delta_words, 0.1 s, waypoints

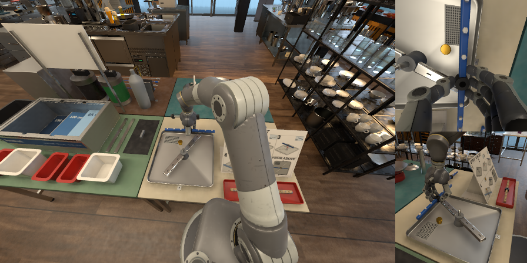R -55 678 566, 0 100 10, 6 -10 99, 27, tips 0 -24 175, 30 18 177, 0 26 178, -30 19 177. Base. Camera 789, 0 78 63, 100 0 0

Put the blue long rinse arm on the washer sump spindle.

R left 26 up 32 near 90 ccw 2 close 15t500512496i500495499m500489497r500496499 B500500500
